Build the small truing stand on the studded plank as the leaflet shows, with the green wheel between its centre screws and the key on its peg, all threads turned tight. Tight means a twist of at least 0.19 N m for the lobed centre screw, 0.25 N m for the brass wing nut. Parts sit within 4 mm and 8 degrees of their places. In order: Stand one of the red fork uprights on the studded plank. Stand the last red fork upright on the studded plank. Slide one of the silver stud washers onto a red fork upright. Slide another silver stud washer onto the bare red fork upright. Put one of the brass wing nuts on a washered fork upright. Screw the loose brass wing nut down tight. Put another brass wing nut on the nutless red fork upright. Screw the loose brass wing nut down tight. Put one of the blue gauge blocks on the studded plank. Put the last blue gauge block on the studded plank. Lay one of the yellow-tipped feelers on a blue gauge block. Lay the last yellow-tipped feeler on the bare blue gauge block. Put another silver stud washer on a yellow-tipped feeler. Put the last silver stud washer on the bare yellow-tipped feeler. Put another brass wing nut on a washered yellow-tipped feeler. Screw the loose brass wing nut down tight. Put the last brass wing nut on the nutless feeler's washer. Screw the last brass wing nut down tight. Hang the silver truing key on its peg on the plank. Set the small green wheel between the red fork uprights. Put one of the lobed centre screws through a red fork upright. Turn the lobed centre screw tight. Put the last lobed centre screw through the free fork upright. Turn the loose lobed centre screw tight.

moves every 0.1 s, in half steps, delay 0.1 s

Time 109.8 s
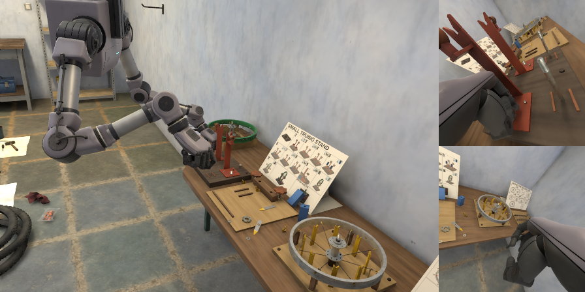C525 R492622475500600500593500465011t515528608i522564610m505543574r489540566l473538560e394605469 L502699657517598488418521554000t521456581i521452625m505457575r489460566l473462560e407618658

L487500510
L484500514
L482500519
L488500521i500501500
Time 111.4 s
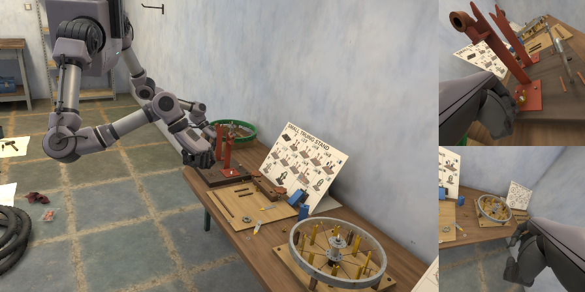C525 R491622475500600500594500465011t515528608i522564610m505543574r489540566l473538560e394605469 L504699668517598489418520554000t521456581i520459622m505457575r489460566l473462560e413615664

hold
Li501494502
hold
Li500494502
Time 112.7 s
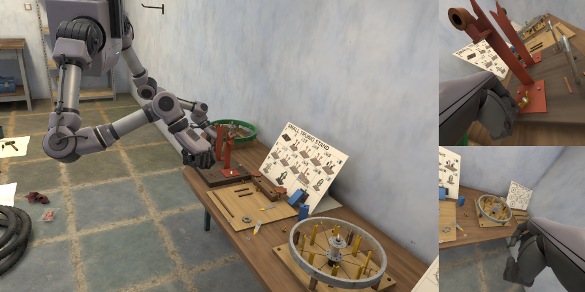C525 R492622476500600500594500465011t515528608i522564610m505543574r489540566l473538560e394605469 L507698667517598489418520554000t521457581i520453625m505457575r489460566l473462560e415614663

L514502483i500501500
L510500482i500504499
L503498477i500504499
L495500474
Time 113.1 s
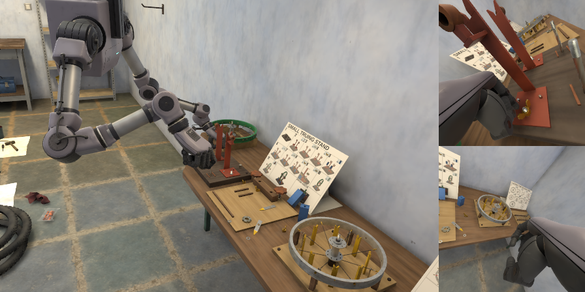C525 R492622475500600500593500465011t515528608i522564610m505543574r489540566l473538560e394605469 L510698662517598488418521554000t521456581i521452625m505457575r489460566l473462560e417615660

L490500478
L487500482
L485500487
L481502491
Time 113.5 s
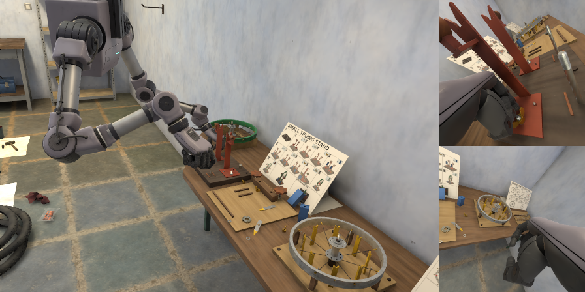C525 R492622475500600500593500465011t515528608i522564610m505543574r489540566l473538560e394605469 L508698658517598489418521554000t521456581i520453625m505457575r489460566l473462560e414617658

L482500495
L486500498
L486502498i500502499
L488502497
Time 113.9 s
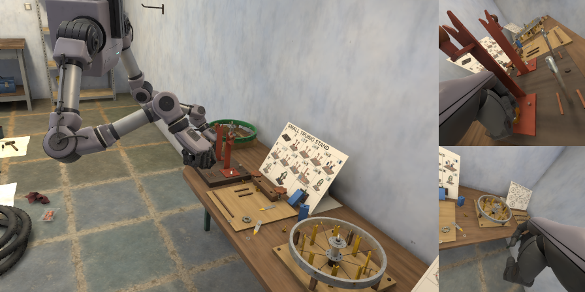C525 R492622475500600500593500465011t515528608i522564610m505543574r489540566l473538560e394605469 L505698657518598489418521554000t521456581i521449626m505457575r489460566l473462560e410618658

L488502497i500503499
Li500505499
hold
hold
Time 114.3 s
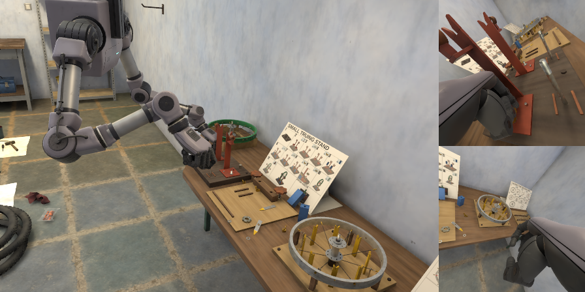C525 R492622475500600500593500465011t515528608i522564610m505543574r489540566l473538560e394605469 L503698656517598488418521554000t521456581i521448626m505457575r489460566l473462560e408618657

Li499508497
L499502503i499508497
L509502500
L518496501i499506498
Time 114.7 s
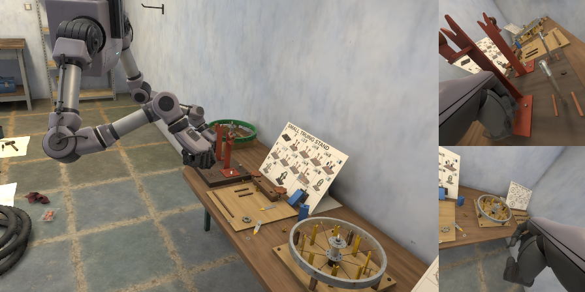C525 R492622475500600500593500465011t515528608i522564610m505543574r489540566l473538560e394605469 L504698656517598488418521554000t521456581i520453624m505457575r489460566l473462560e409618657

L513478509
L502464528i500503499
L488470552i500501500
L484482567i500498501
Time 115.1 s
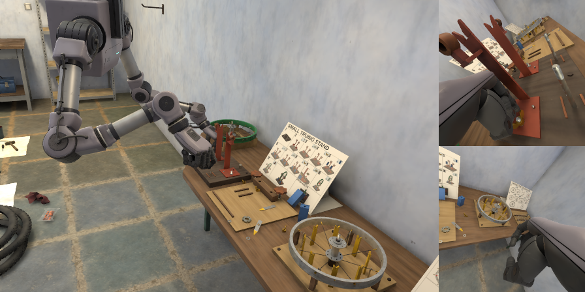C525 R492622475500600500594500465011t515528608i522564610m505543574r489540566l473538560e394605469 L505693661517598489418520554000t521456581i520456623m505457575r489460566l473462560e408617661

L489492549
L496498520i500498501
L500502500i500498501
hold
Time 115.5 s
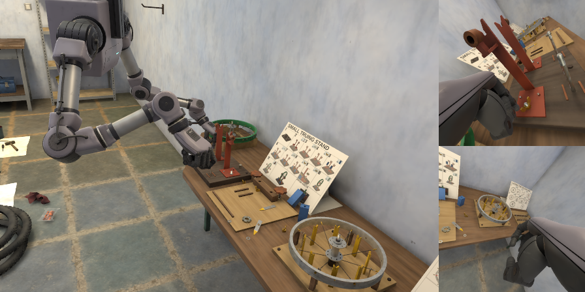C525 R492622475500600500594500465011t515528608i522564610m505543574r489540566l473538560e394605469 L503692667517598489418521554000t521456581i520454624m505457575r489460566l473462560e407616665

L496498500500502500500
L473500493500516500500
L445502486500532500500
L421502481500544500500
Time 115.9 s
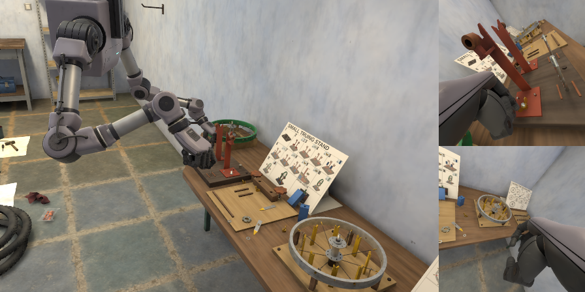C525 R492622475500600500594500465011t515528608i522564610m505543574r489540566l473538560e394605469 L500692666516598488422521560000t521456581i520453625m505457575r489460566l473462560e406616666

L405500475500554500500
L400500473498558501500
L402502472498558501500
L412502476498552501500
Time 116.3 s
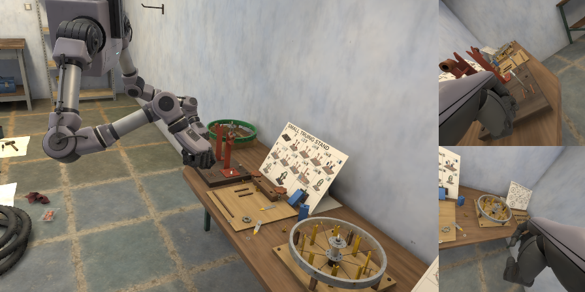C525 R492622475500600500594500465011t515528608i522564610m505543574r489540566l473538560e394605469 L479692660510598482453520586000t521456581i520453625m505457575r489460566l473462560e396615671

L426500479498544501500
L457500489498526501500
L483500497
hold
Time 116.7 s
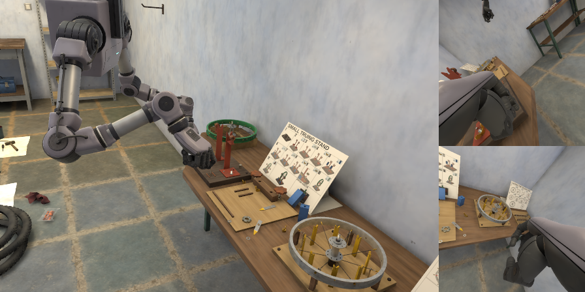C525 R492622475500600500594500465011t515528608i522564610m505543574r489540566l473538560e394605469 L469693658507598480472521594000t521456581i520453625m505457575r489460566l473462560e392615672

hold
B501500500
B508503500
B521510500
B535517500
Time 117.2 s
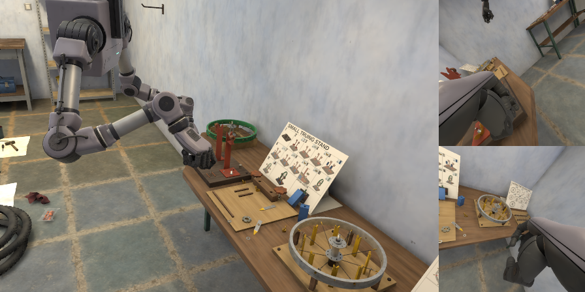C525 R493622476500600500593500465011t515528608i522564610m505543574r489540566l473538560e397605470 L470693658506598480471521593000t521456581i520453625m505457575r489460566l473462560e396615674

B546522499
B551525499
B552525500
B546523500
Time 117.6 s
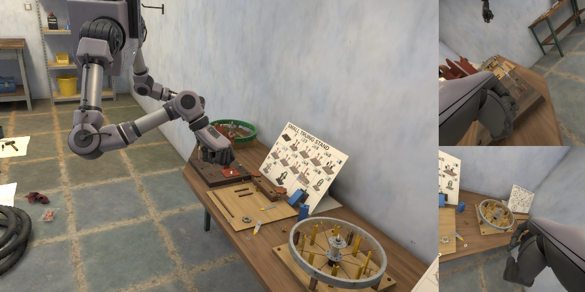C525 R509622484500600500593500464011t515528608i522564610m505543574r489540566l473538560e411605478 L486693666506598480472521594000t521456581i520453625m505457575r489460566l473462560e410615681

B535517500
L494502496 B522511500
hold
hold
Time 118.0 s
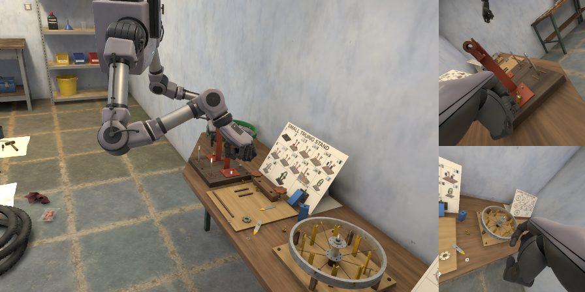C525 R526622492500600500593500464011t515528608i522564610m505543574r489540566l473538560e428605486 L503692675506598480472521594000t521456581i520453625m505457575r489460566l473462560e426615689

hold
hold
hold
hold
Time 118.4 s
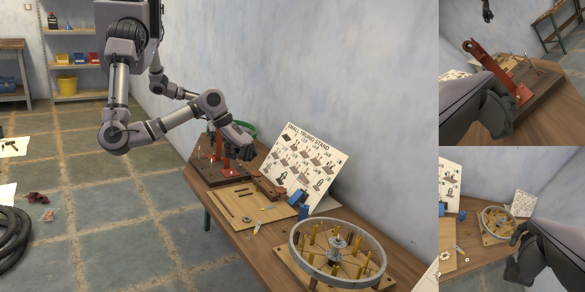C525 R525622492500600500593500464011t515528608i522564610m505543574r489540566l473538560e427605486 L502693674506598480472521594000t521456581i520453625m505457575r489460566l473462560e426615689

L499500483
L500500467
L502502455
L501502460
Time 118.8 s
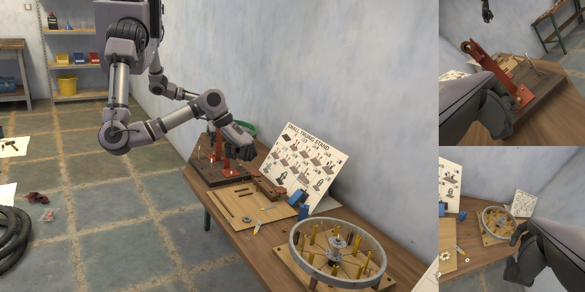C525 R525622492500600500593500464011t515528608i522564610m505543574r489540566l473538560e427605486 L502693670506598480472521594000t521456581i520453625m505457575r489460566l473462560e424616685

L502500475
hold
hold
hold
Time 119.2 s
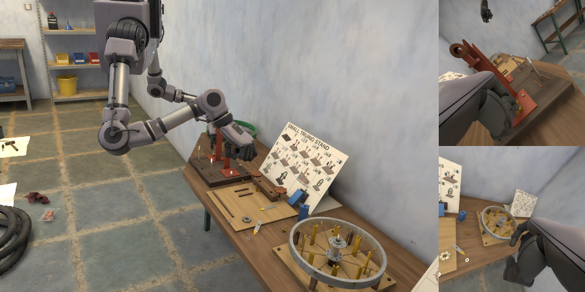C525 R525622492500600500593500464011t515528608i522564610m505543574r489540566l473538560e427605486 L502693665506598480472521594000t521456581i520453625m505457575r489460566l473462560e424617683

hold
hold
L498500501
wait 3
L499508498
L497514497
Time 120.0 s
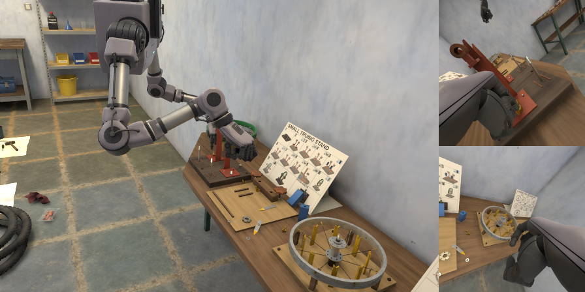C525 R525622492500600500593500464011t515528608i522564610m505543574r489540566l473538560e427605486 L502693666506598480472521594000t521456581i520453625m505457575r489460566l473462560e424617683

L498524496
L500528500
L507522506
L510510513
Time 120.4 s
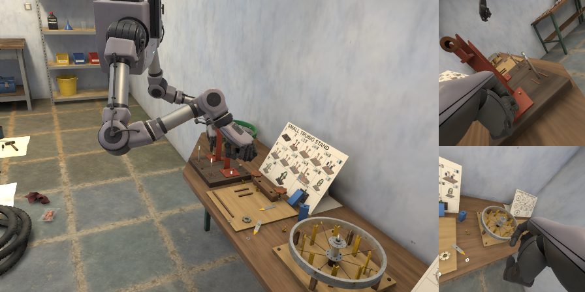C525 R525622492500600500593500464011t515528608i522564610m505543574r489540566l473538560e427605486 L502698665506598480472521593000t521456581i520453625m505457575r489460566l473462560e427618681

L519504513
L525502511
L529500500
L534498493
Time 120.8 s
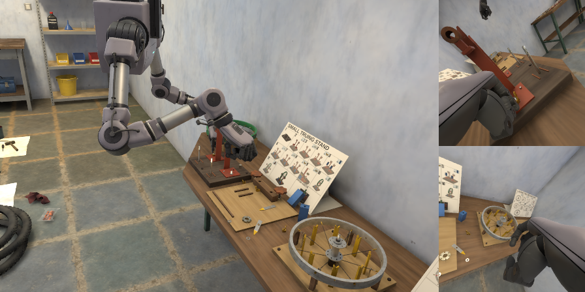C525 R524622492500600500593500464011t515528608i522564610m505543574r489540566l473538560e427605486 L504699667506598479472521593000t521456581i520453624m505457575r489460566l473462560e430618682

L534498487
L528496480
L513498474i500496501
L503500479i500499500
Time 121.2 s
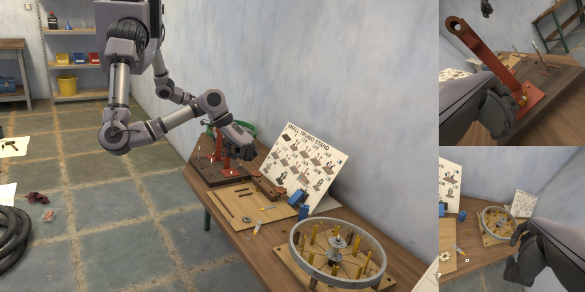C525 R525622492500600500593500464011t515528608i522564610m505543574r489540566l473538560e427605486 L510698665507598480472521594000t521456581i520453624m505457575r489460566l473462560e435618679

L504500485
L503500488
L502500490
L501500493
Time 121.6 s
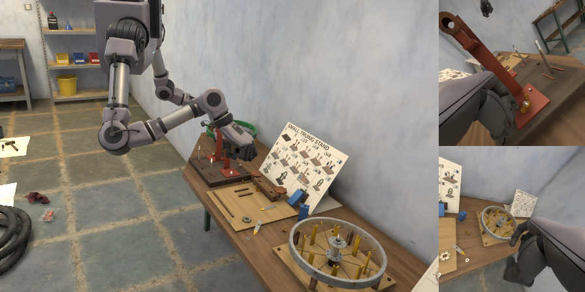C525 R525622492500600500593500464011t515528608i522564610m505543574r489540566l473538560e427605486 L511699661506598480472521594000t521456581i520453624m505457575r489460566l473462560e435619676

L500500496
hold
hold
hold
L494500501
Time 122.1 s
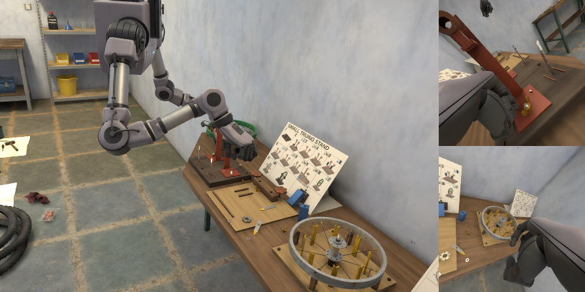C525 R525622492500600500593500464011t515528608i522564610m505543574r489540566l473538560e427605486 L511699661506598480472521594000t521456581i520453624m505457575r489460566l473462560e435619676

L489500501
hold
L497500497
L499500494
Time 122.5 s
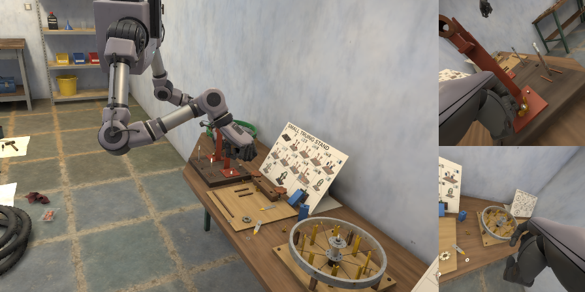C525 R525622492500600500593500464011t515528608i522564610m505543574r489540566l473538560e427605486 L509699661506598480472521594000t521456581i520453624m505457575r489460566l473462560e434619676

L496500491
L495500489
L494500487
L489500485
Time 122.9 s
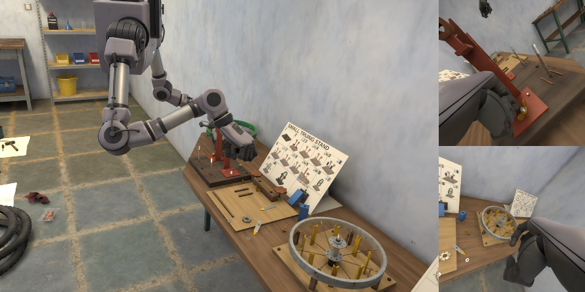C525 R525622492500600500593500464011t515528608i522564610m505543574r489540566l473538560e427605486 L508699658506598480472521593000t521456581i520453624m505457575r489460566l473462560e432620675

L484500485
L479500488
L475500489
L472500497
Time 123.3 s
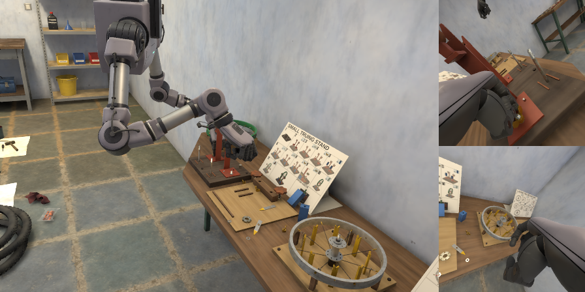C525 R525622492500600500593500464011t515528608i522564610m505543574r489540566l473538560e427605486 L505698656506598480472521593000t521456581i520453624m505457574r489460566l473462560e429620674

L474502505i500497501m500499500
L479502516i500498501
L485500520
L491500519i500504499
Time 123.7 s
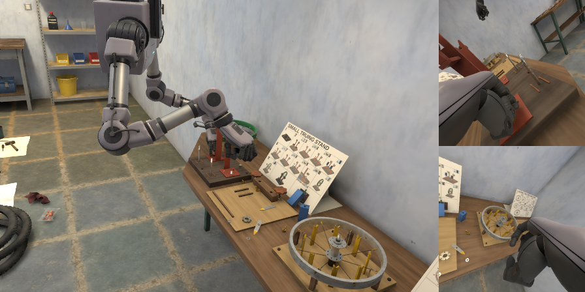C525 R525622492500600500593500464011t515528608i522564610m505543574r489540566l473538560e427605486 L500699658506598480472521594000t521456581i521449626m505456574r489460566l473462560e424620676

L493500519
L497500517
L497500512
L500500509
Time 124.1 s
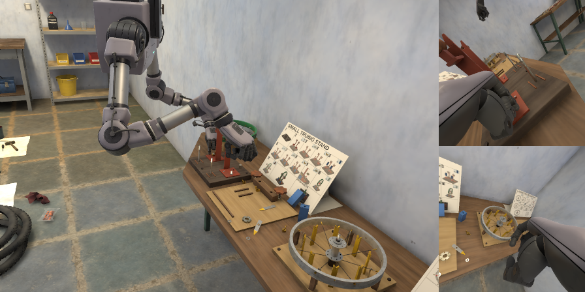C525 R525622492500600500593500464011t515528608i522564610m505543574r489540566l473538560e427605486 L499699661506598480472521593000t521456581i520453624m505456574r489460566l473462560e423619679

L499500507
L500500504
hold
hold
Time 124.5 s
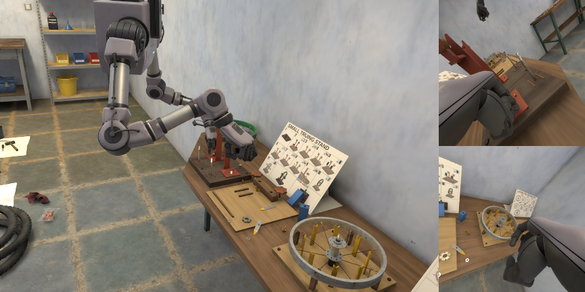C525 R525622492500600500593500464011t515528608i522564610m505543574r489540566l473538560e427605486 L499699662506598480472521594000t521456581i520453624m505456574r489460566l473462560e423619680

hold
L504500498
L508500498
L509500500
L504500505
L501500506
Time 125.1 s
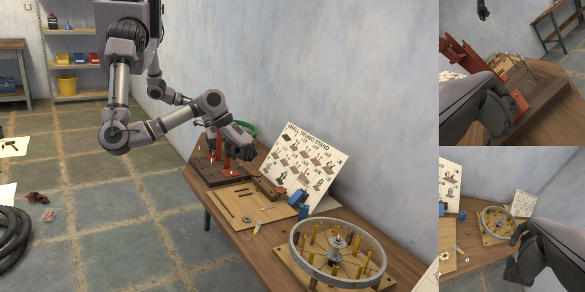C525 R525622492500600500593500464011t515528608i522564610m505543574r489540566l473538560e427605486 L500699662506598480472521593000t521456581i520453624m505456574r489460566l473462560e424619680

L502500508
L505500511
L507500515
L511500515
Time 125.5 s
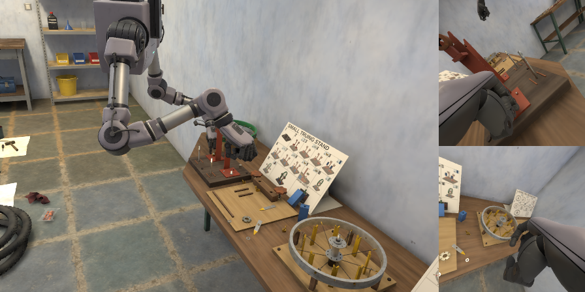C525 R525622492500600500593500464011t515528608i522564610m505543574r489540566l473538560e427605486 L501699664506598480472521594000t521456581i520453624m505456574r489460566l473462560e426618681

L516500515
L522498510
L525500506
L526500499
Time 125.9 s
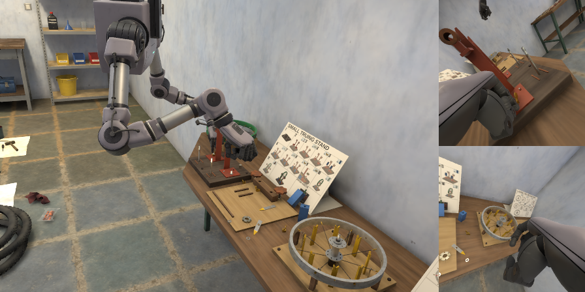C525 R525622492500600500593500464011t515528608i522564610m505543574r489540566l473538560e427605486 L504699667506598480472521593000t521456581i520453624m505456574r489460566l473462560e431618681

L523500492
L526498486i500498501
L528498480
L526496479
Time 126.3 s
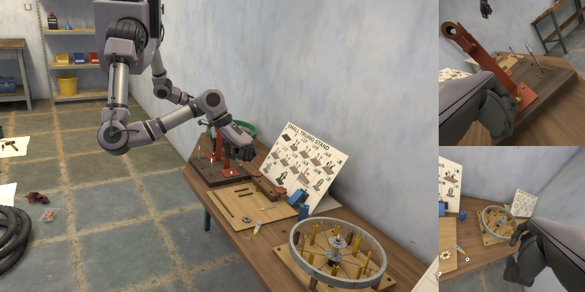C525 R524622492500600500593500464011t515528608i522564610m505543574r489540566l473538560e427605486 L506699666505598480472521594000t521456581i520459622m505456574r489460566l473462560e434618679

L525496478i501491503
L522496477i501489504
L522496477i501486505
L521496475i501485506
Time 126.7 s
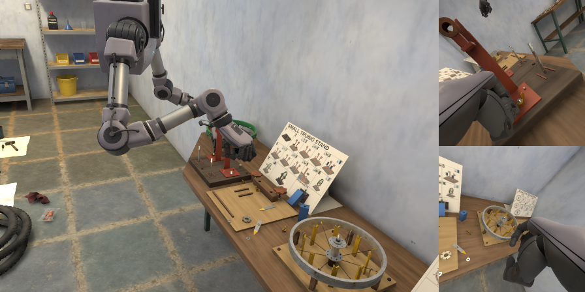C525 R524622492500600500593500464011t515528608i522564610m505543574r489540566l473538560e427605486 L507699664505598481472520594000t521458581i520462621m505456574r489460566l473462560e434619678

L520496476i501484506
L520496476i502482507
hold
Li502479508
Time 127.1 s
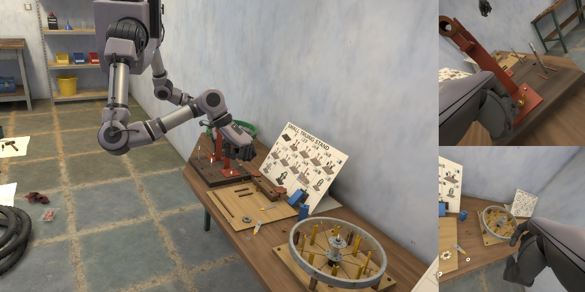C525 R524622493500600500593500464011t515528608i522564610m505543574r489540566l473538560e427605486 L508699663505598481472520594000t521458581i519465619m505456574r489460566l473462560e434619677

Li502477508
L516496482i502476509
L508496490i502474509
L500496500i502472509
L492496510
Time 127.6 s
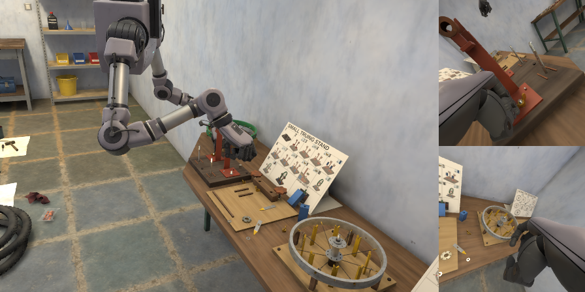C525 R524622492500600500593500464011t515528608i522564610m505543574r489540566l473538560e427605486 L508699664506598481472520594000t521457581i520462621m505456574r489460566l473462560e433619678

L484494514i502475507
L486478504
L497464493i502481503
L510466489i501486502
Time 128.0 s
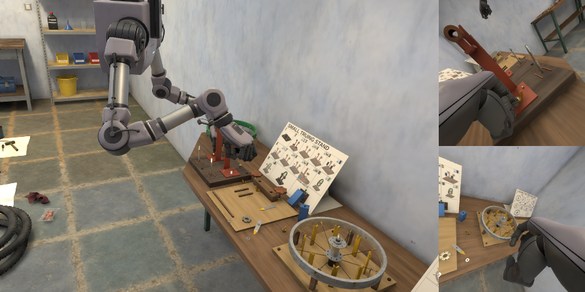C525 R525622492500600500593500464011t515528608i522564610m505543574r489540566l473538560e427605485 L505696667506598480472521594000t521456581i521442628m505456574r489460566l473462560e428618682

L517480494i500504499
Li499513497
L504498500i499514497
Li499510497
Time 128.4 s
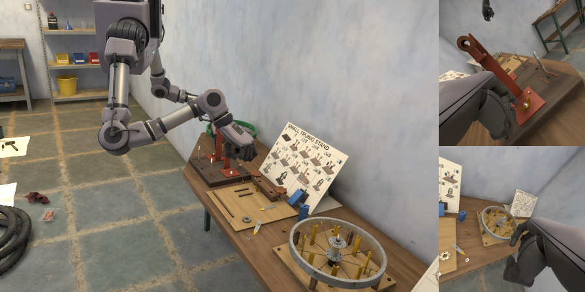C525 R525622492500600500593500464011t515528608i522564610m505543574r489540566l473538560e427605486 L507692666506598480472521594000t521456581i521443627m505456574r489460566l473462560e429618682

hold
L498502501
L490508502
L484516503
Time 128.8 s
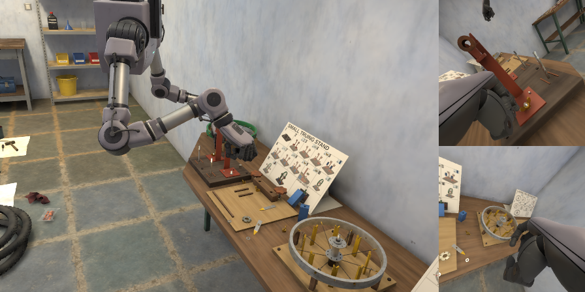C525 R525622492500600500593500464011t515528608i522564610m505543574r489540566l473538560e427605486 L507693666506598480472521594000t521456581i520455624m505456574r489460566l473462560e429618682

L486522504
L495524502
L501520502
L501516502
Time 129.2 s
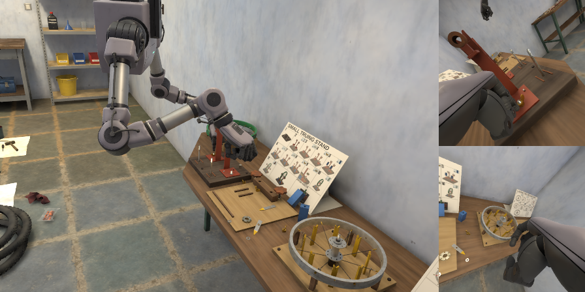C525 R525622492500600500593500464011t515528608i522564610m505543574r489540566l473538560e427605486 L505697667506598480472521593000t521456581i520455624m505456574r489460566l473462560e430618682

L506510499
L512504497
L516498493
L516498491
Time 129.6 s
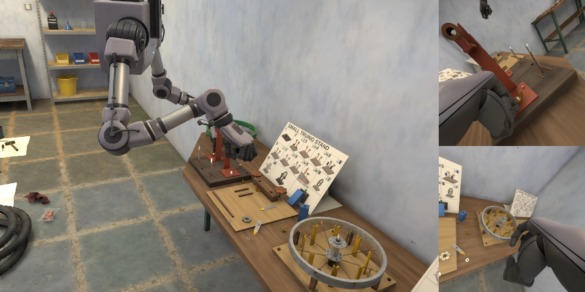C525 R525622492500600500593500464011t515528608i522564610m505543574r489540566l473538560e427605486 L506699666506598480472521593000t521456581i520455624m505456574r489460566l473462560e432618681

L512500488
L511500486i500498501
L512500483500500500500i500498501
L512500479
